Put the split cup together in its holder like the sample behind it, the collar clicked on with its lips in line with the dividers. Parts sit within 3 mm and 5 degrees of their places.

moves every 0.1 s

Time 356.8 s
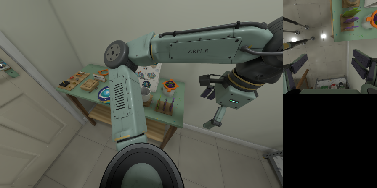C547 R562576298497600508540494592120e485542328

hold
B501501500
B503505500
B506511500
B508516500
B511521500
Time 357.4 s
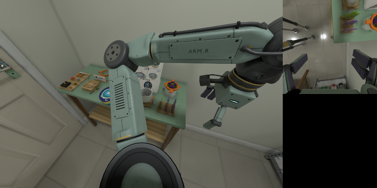C547 R562576298497600508540494592120e485542328

B514525500
B516529500
B518533500
B519536500
B520538500
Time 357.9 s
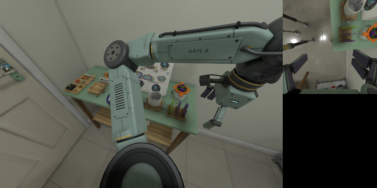C547 R561576298497600508540494592120e485542328

B522540500
B523542500
B523542500
B523542500
B522541500
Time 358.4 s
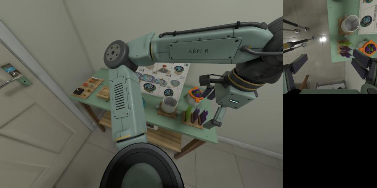C547 R562576298497600508540494592120e485542328

B522541500
B521538500
B519535500
B518533500
B515529500
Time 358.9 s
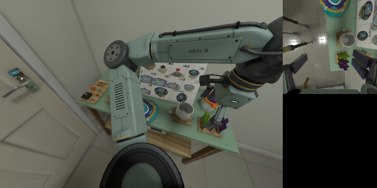C547 R562576298497600508540494592120e485542328

B513524500
B511520500
B508515500
B506510500
B503505500
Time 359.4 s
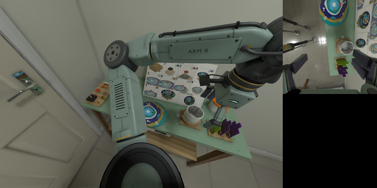C547 R562576298497600508540494592120e485542328

hold
hold
hold
hold
R500500500500500500460
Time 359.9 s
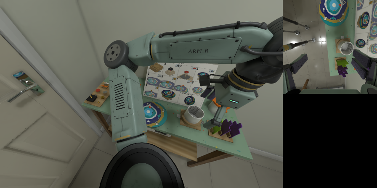C547 R561576298497600508540494592120e485542328

R502501500501502500460
R506503500502506501460
R510506500503510502460
R514508500505513503460
R516509500506516503460
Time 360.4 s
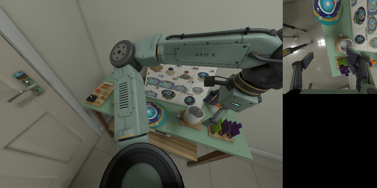C547 R566578298495599513552491585089e491542329

R517509499506517503460
R517509500506517504460
R517509500506517504460
R517510500506517503460e520500500
R517510500506518503500e518499499
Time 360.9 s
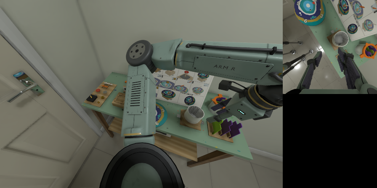C547 R575583298495596526577487562043e504542330

R517509499506518503500
R517509499506517503500
R518509500506517503500
R518509500506517503500
R517510499506517503500
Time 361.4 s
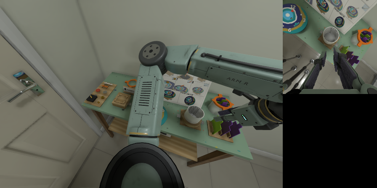C547 R585588298499592538594488532022e515543330

R517510499506517503500
R517509500506517503500
R518509500506518503500e511500498
R518509500505517503500
R518509499506517503500
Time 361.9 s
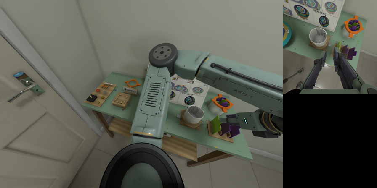C547 R595594298507588547600493498022e522544329

R517509500506517503500
R516509499505516503500
R513507500504514502500
R510505500503510501500
R506503500502506501500
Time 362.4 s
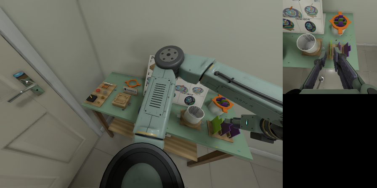C547 R602598298516584552596499471022e527546328

hold
R501500500501501500500
hold
hold
hold
hold
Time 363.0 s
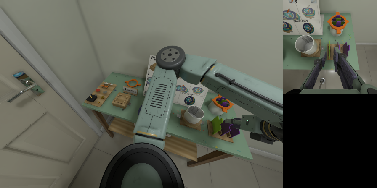C547 R603598298517583553595500468022e527546328

R501506504
R502513508
R503520512
R503524515499500500500e495510505
R504523515
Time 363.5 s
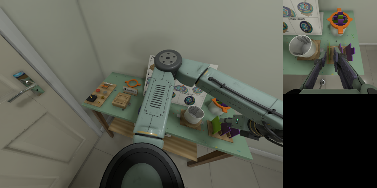C547 R605608304517584552595500469022e526550330

R504519512
R503514508
R502510506
R501505504
hold
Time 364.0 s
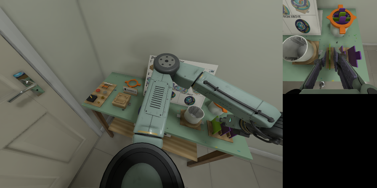C547 R606614307517584552595500469022e525554331

hold
R500500499500500500478
hold
hold
hold
hold
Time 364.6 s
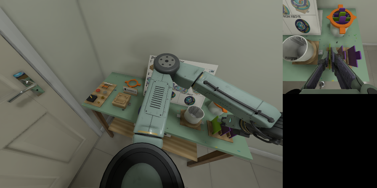C547 R606614307517584552595500469003e525554331

hold
hold
hold
hold
hold
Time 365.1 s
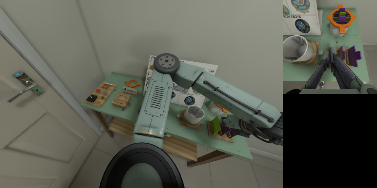C547 R606614307517584552595500469002e525554331

R500491500
R500482500
R500474500
R499468500
R498459501e493480494
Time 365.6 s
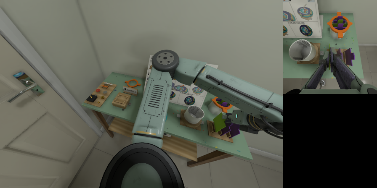C547 R606603307517584552595500468002e524549330

R495453502e489477493
R481458504
R465470508
R454484511
R452495511
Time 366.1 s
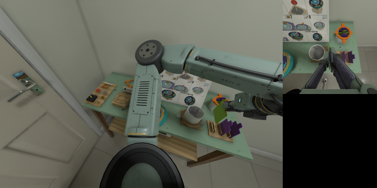C547 R592584310518584552595499468002e508542330

R458500509e456505503
R467501507
R480501505
R489502503500500500500
hold
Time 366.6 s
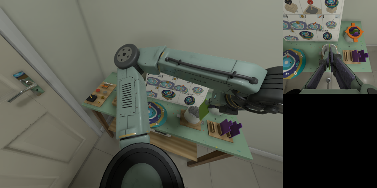C547 R577584313518583552595500468002e491546331

hold
R500500500
hold
hold
R503502508
R506504515
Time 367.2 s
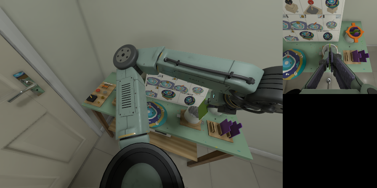C547 R577584315518583552595500468002e491546331

R507507519
R507510519
R504514513
R502517505
R500515500
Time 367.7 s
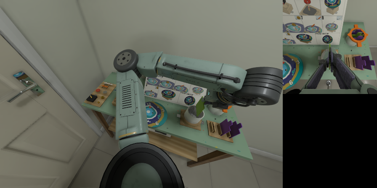C547 R580591323518583552595500468002e490551333

R500512500
R500513500
R500517500
R500522500
R500528500e500509502
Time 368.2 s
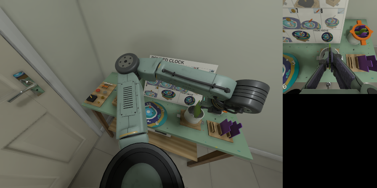C547 R580600323518583552595500468002e490555334

R500530499
R500527499
R500519500
R499512500
R499506499
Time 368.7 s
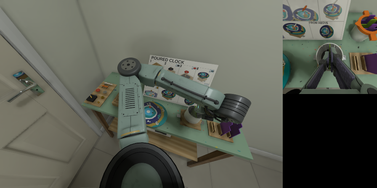C547 R580612322518583552595500468002e490560335

R500502500
hold
hold
R500500500500500500510
R500500500500500500503
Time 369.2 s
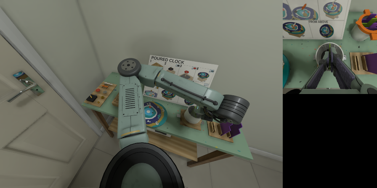C547 R580613322518583552595500468004e490560335

hold
hold
hold
hold
hold
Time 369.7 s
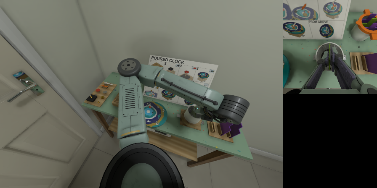C547 R580613322518583552595500468008e490560335

R499491498
R498482495
R497471491
R500465488500499500514
R515472482
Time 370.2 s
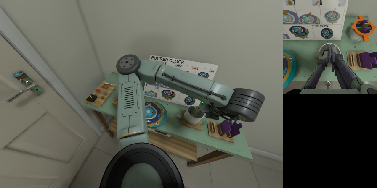C547 R579601319518583552595499469009e491555334

R531484475e546480497
R540497473e556485495
R544505473e559491492
R545509474
R544510475
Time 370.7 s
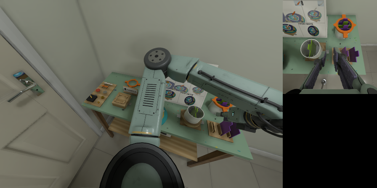C547 R600599305517583552595500469022e521549331

R537508479
R528506484
R517504490
R509502495
hold
